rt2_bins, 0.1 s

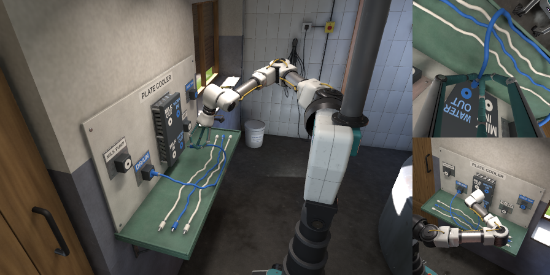R 566 -229 120, 33 6 -94, -16 99 0, 2, tips 0 -16 197, 3 1 198, -1 3 195. Base. Camera 99 709 782, 35 -79 -50, -92 -38 -4

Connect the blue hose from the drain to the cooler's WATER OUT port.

0 131 128 128 127 125 123 153 128 128 128 128 128 128 128 128 128 128 128 128
